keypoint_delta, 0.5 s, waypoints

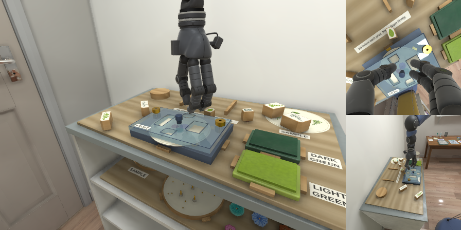R 42 167 434, 0 100 0, 37 0 -93, 33, tips 0 -29 177, 15 26 178, -15 26 178. Camera 276, -2 43 90, 100 5 0

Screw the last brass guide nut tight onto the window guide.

R549500469466501470534501528t500500500i500500500m500500500
